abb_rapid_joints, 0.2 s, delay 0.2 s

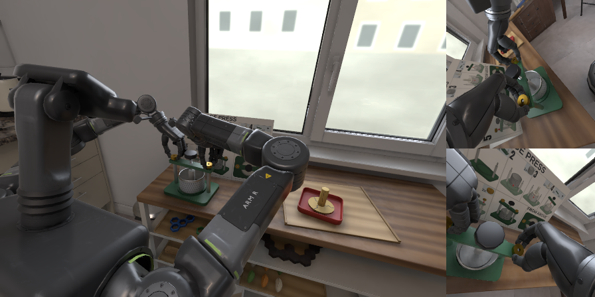R joints 127 22 -92 97 73 -92 86, 585 -47 153, 0 0 -100, 97 -22 0, 21, tips 17 28 124, 23 65 125, 5 63 125, -10 43 56, -22 42 51. L joints 113 36 -75 79 113 -80 -36, 588 111 152, 0 1 -100, -14 99 1, 20, tips 18 -29 124, 24 -66 125, 5 -63 124, -10 -43 56, -22 -42 51. Torso joints 113. Base. Camera -25 -341 539, 84 33 -43, 38 -93 3
T_ROB_R: MoveAbsJ [127.4,21.5,-91.7,96.5,73.1,-92.1,86.4], vmax, fine, tool0;
T_ROB_R: g_MoveTo 20.6;
T_ROB_R: Set_thumb [16.8,28.2,124.0];
T_ROB_R: Set_index [23.3,65.0,125.5];
T_ROB_R: Set_middle [5.3,62.5,124.8];
T_ROB_R: Set_ring [-9.7,42.7,56.1];
T_ROB_R: Set_little [-21.9,41.6,50.8];
T_ROB_L: MoveAbsJ [113.0,35.7,-75.0,78.8,113.3,-79.7,-36.2], vmax, fine, tool0;
T_ROB_L: g_MoveTo 20.0;
T_ROB_L: Set_thumb [17.5,-29.3,124.0];
T_ROB_L: Set_index [23.7,-66.2,125.5];
T_ROB_L: Set_middle [5.3,-62.5,124.1];
T_ROB_L: Set_ring [-10.4,-42.7,55.8];
T_ROB_L: Set_little [-21.9,-41.6,50.8];
Set_torso [113.2];
Set_base [0.0,0.0,0.0];

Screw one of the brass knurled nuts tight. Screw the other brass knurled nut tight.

T_ROB_R: MoveAbsJ [127.2,21.5,-91.6,96.4,73.2,-91.6,86.1], vmax, fine, tool0;
T_ROB_R: g_MoveTo 5.6;
T_ROB_R: Set_thumb [15.5,49.3,117.0];
T_ROB_R: Set_index [21.6,52.8,121.9];
T_ROB_R: Set_middle [5.6,55.3,122.0];
T_ROB_R: Set_ring [-9.9,42.2,55.8];
T_ROB_R: Set_little [-21.5,41.4,51.0];
T_ROB_L: MoveAbsJ [112.9,35.5,-75.1,78.5,113.2,-79.8,-36.4], vmax, fine, tool0;
T_ROB_L: g_MoveTo 5.0;
T_ROB_L: Set_thumb [15.3,-50.4,116.0];
T_ROB_L: Set_index [21.6,-51.2,120.5];
T_ROB_L: Set_middle [5.6,-57.2,122.1];
T_ROB_L: Set_ring [-10.2,-42.6,55.9];
T_ROB_L: Set_little [-21.5,-41.5,51.1];
Set_base [-0.1,-0.1,0.0];
